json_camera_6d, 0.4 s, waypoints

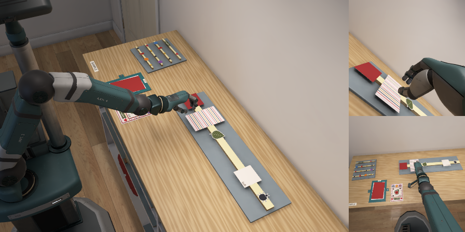R 56 -32 1342, 46 43 78, 77 -62 -12, 19, tips 15 30 124, 21 64 125, 4 64 125. Base. Camera 1063, 0 -68 -73
{"arm": {"position": [0.056, -0.032, 1.342], "rotation": [-0.433, -0.655, 0.618, 0.772, -0.624, -0.120], "gripper": 0.019, "thumb": [0.015, 0.030, 0.124], "index": [0.021, 0.064, 0.125], "middle": [0.004, 0.064, 0.125]}, "base": [0.000, 0.000, 0.000]}

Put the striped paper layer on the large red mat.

{"arm": {"position": [0.055, -0.033, 1.344], "rotation": [-0.435, -0.654, 0.619, 0.771, -0.626, -0.119], "gripper": 0.019, "thumb": [0.015, 0.030, 0.124], "index": [0.021, 0.064, 0.125], "middle": [0.004, 0.064, 0.125]}, "base": [0.009, 0.000, -0.015]}
